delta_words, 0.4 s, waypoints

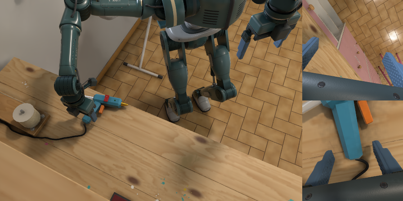R -289 839 409, 1 100 -1, 90 -1 -43, 66. L 286 546 468, 0 100 0, 95 0 33, 110. Camera 879, -4 87 49, 100 4 0

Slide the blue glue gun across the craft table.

R down 15 away 1 tipaway 0 L right 0
